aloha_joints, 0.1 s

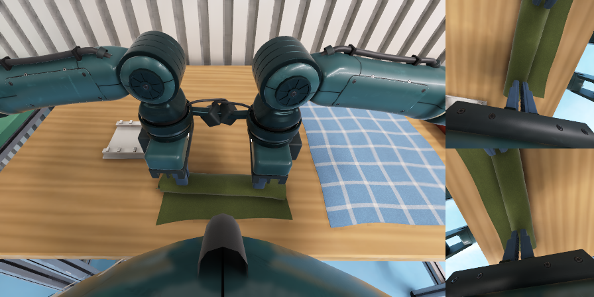R joints 84 29 -78 125 90 -100 7, 325 -65 43, 1 0 -100, 100 -4 1, 6. L joints 86 31 -80 124 92 -98 1, 331 74 45, 0 0 -100, -100 3 0, 6. Torso joints 269. Base. Head 0 49. Camera 107 0 374, 66 0 -75, 0 -100 0
[1.501, 0.542, -1.395, 2.163, 1.600, -1.715, 0.013, 0.05, 1.459, 0.506, -1.363, 2.175, 1.567, -1.748, 0.126, 0.05, 0.269, 0.000, 0.000, 0.000, 0.000, 0.849]

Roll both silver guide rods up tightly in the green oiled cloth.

[1.504, 0.533, -1.404, 2.064, 1.587, -1.711, -0.077, 0.07, 1.458, 0.510, -1.364, 2.084, 1.552, -1.747, 0.030, 0.07, 0.269, 0.000, 0.000, 0.000, 0.000, 0.849]
